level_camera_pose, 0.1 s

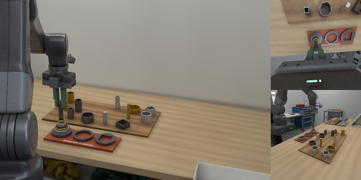R -259 542 1209, 0 100 0, 96 0 -28, 14. Base. Camera 1476, 1 37 93, 100 -3 0
R435636552500600500596500472014 B500500500

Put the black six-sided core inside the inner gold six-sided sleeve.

R435636552500600500596500472007
